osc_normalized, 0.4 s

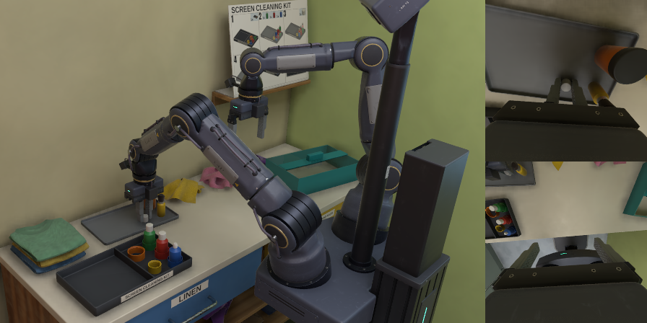R 377 27 292, 0 0 -100, 0 -100 0, 110. L 579 240 21, 0 0 -100, 1 -100 0, 21. Base. Camera -549 1070 854, 61 -68 -41, -72 -69 7

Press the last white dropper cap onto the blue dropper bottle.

[0.000, 0.000, 0.000, 0.000, 0.000, 0.000, -1.00, -0.025, 0.000, 0.180, 0.000, 0.000, 0.000, 0.99, 0.000, 0.000, 0.000]
